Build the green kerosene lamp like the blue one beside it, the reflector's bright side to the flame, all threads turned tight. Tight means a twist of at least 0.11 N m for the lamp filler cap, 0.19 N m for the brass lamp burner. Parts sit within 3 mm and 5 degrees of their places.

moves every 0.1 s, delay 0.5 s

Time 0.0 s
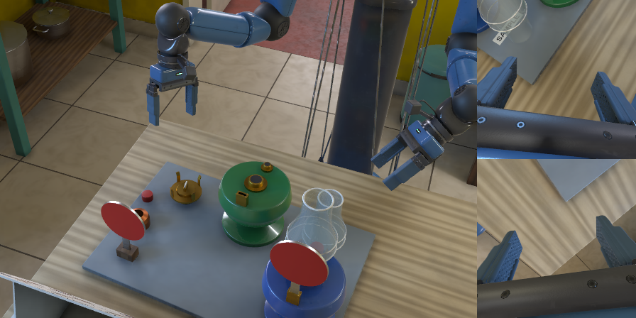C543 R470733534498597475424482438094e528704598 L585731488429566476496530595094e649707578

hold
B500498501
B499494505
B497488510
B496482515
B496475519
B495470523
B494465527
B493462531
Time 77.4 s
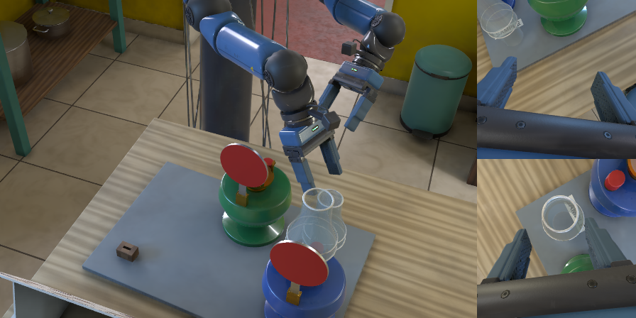C543 R550711460537587466432500427068e491671550 L561717514451566443448530580094e569693623

R504516489
R507520489
R508520492
R508517494
R506512495
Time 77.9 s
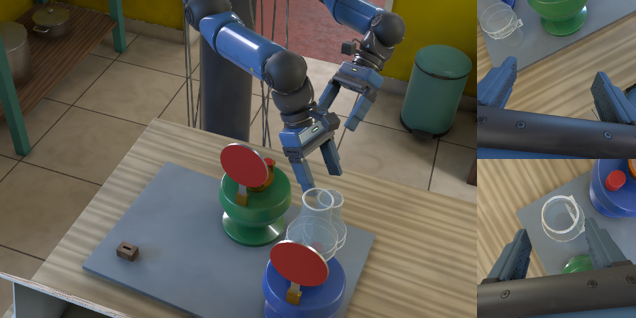C543 R550712459537587466432500427068e491671549 L561717514451566443448530580094e569693623

R503508497
R502504499
hold
hold
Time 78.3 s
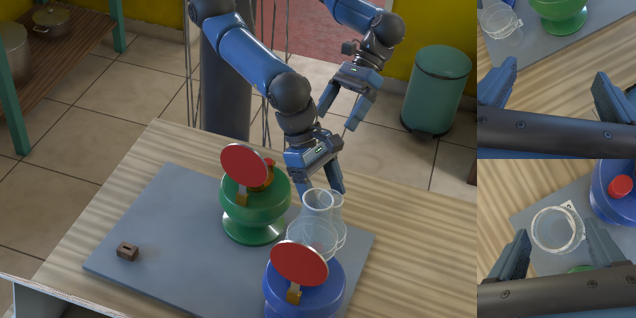C543 R553722454537587466432500427068e494665544 L561717514451566443448530580094e569693623

R499499500500500500476
hold
hold
hold
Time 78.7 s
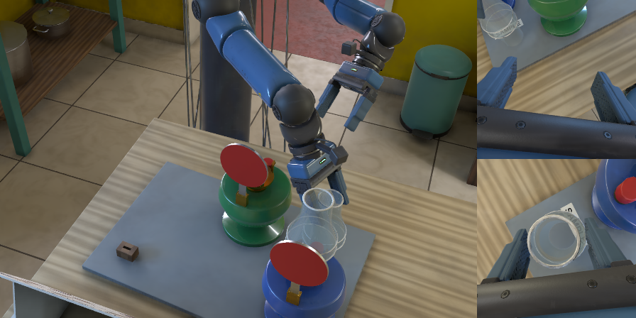C543 R555725453537587466432500427068e495663543 L561717514451566443448530580094e569693623

hold
hold
hold
hold
R500493500500500500490
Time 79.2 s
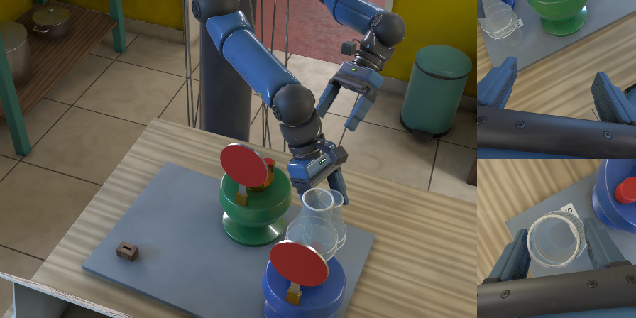C543 R554725453537587466432500427059e495664543 L561717514451566443448530580094e569693623

R500484500
R498471501500501500500
R496460503
R493454504499502500500
R491452505499503500500
R488453508500503500500
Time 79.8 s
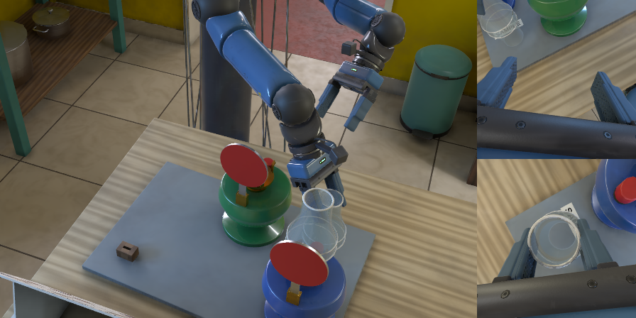C543 R554723453537587466432500427051e495664543 L561717514451566443448530580094e569693623

R486455511501503501500
R483458516501503501500
R481461520
R477466524
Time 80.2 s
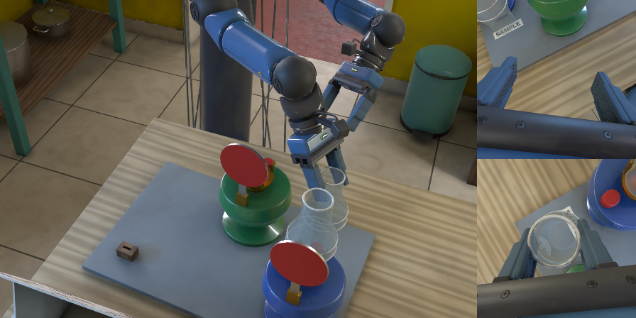C543 R553708454536586465431500428051e494666545 L561717514451566443448530580094e569693623

R472470526
R466477524501498500500
R461485519501497500500
R462494513500496500500
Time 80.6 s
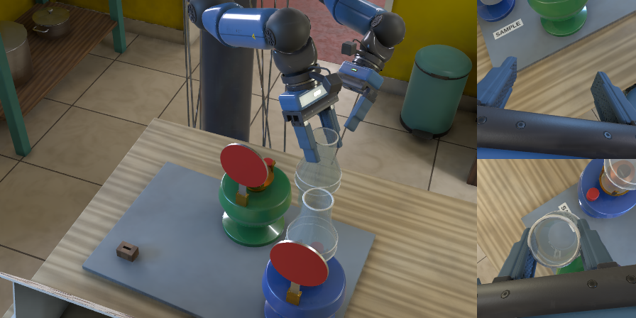C543 R546686460534587463427500432051e492669547 L561717514451566443448530580094e569693623

R467502507500496500500
R478507503500497500500
R490508501
R497505500
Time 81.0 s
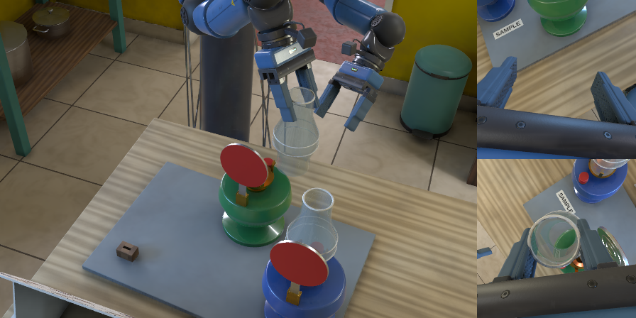C543 R532674471534587464428500430051e485673550 L561717514451566443448530580094e569693623

hold
R500500501
R500500501
R500501500
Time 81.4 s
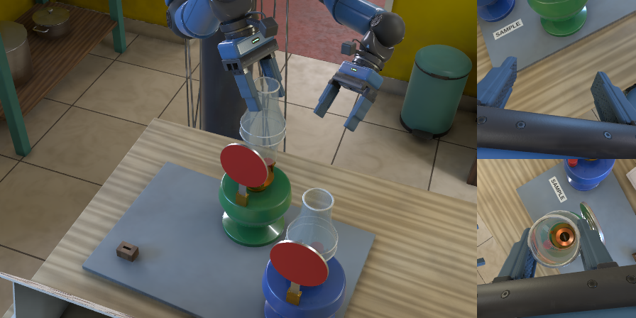C543 R520675474536587466431500427051e480676552 L560717514451566443448530580094e569693623

R500506500
R500513500
R500517500
R500518500
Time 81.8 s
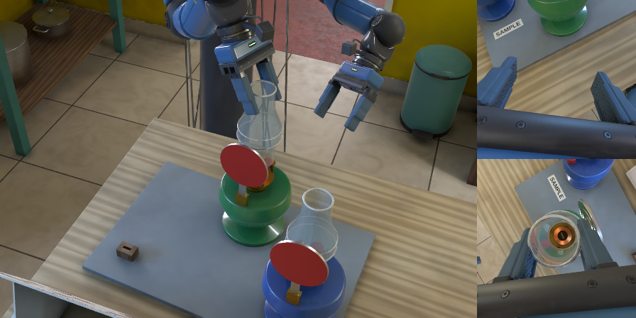C543 R520676474536587466432500427051e480677552 L561717514451566443448530580094e569693623

R500516500
R499513500
R499509500
R500506500
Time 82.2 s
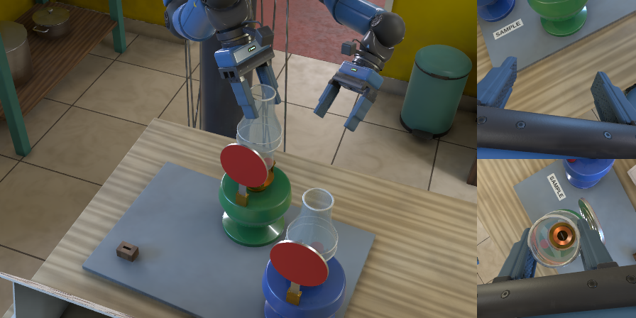C543 R520681474536587466432500427051e479678555 L561717514451566443448530580094e569693623

hold
hold
R500502500500499500517
hold
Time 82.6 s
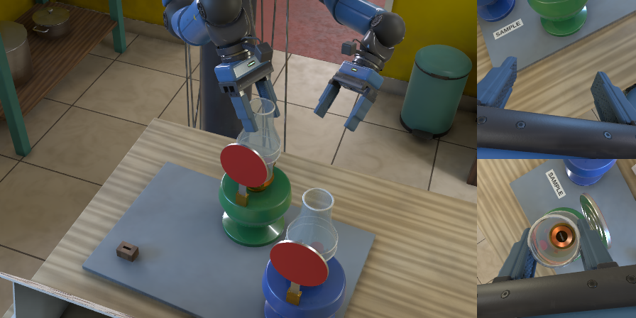C543 R520687474536587466432500427051e478680558 L561717514451566443448530580094e569693623

hold
hold
hold
R500499501
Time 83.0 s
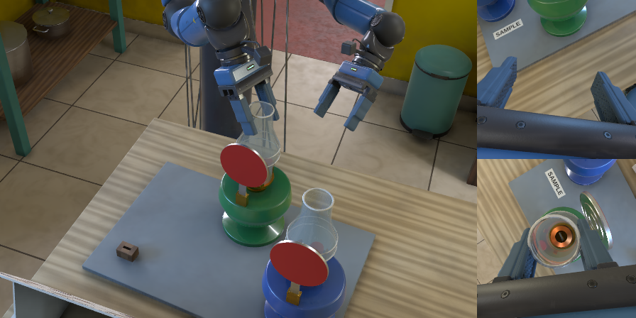C543 R520688474536587465432500427051e478680558 L561717514451566443448530580094e569693623

hold
hold
hold
R498493502
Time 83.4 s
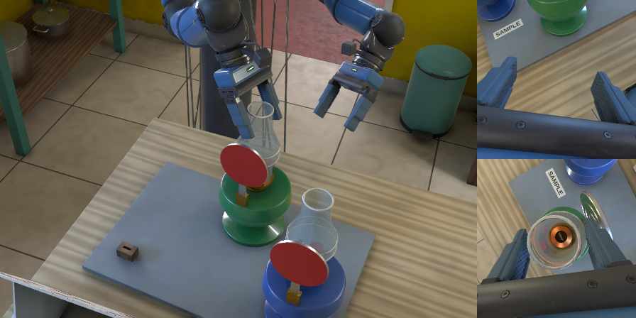C543 R520689473537587466432500426068e477681558 L561717514451566443448530580094e569693623

R495487505
R491480508
R488478511500501500526
R482486516499501501500
R477498521497501501500
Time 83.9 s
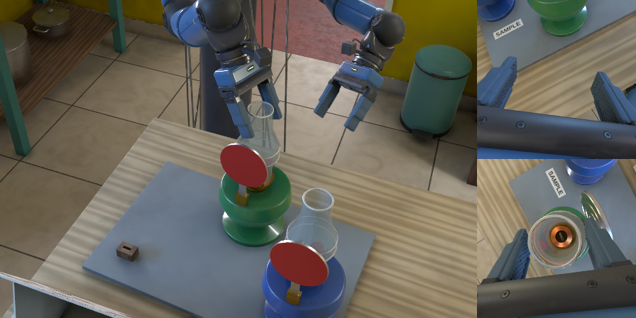C543 R520688474537587466432500426068e477680558 L561717514451566443448530580094e569693623

R473505525496501499500
R471506527497500497500
R473505525498499495500
R477504521498499494500
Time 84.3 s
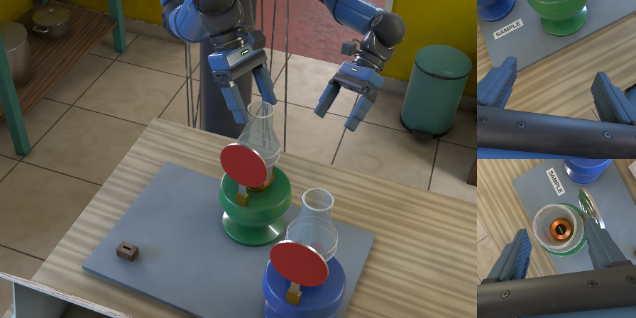C543 R515680478536586465432499427068e476681558 L561717514451566443448530580094e569693623

R484503515498499495500
R491502509499499497500
hold
hold
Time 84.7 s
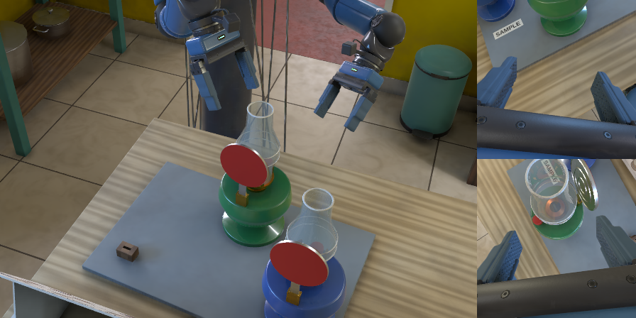C543 R503682489538584461431497428094e469688571 L561717514451566443448530580094e569693623

hold
hold
hold
hold
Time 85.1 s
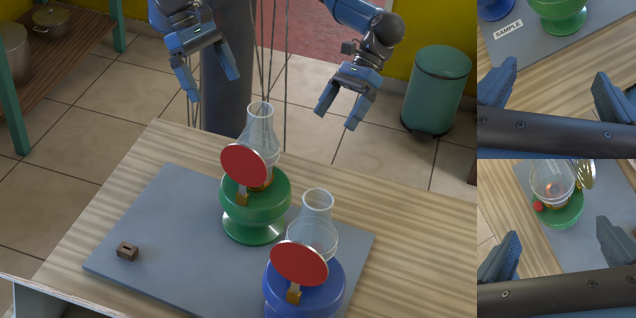C543 R497683495544580459432500427094e466690578 L561717514451566443448530580094e569693623

hold
hold
hold
hold
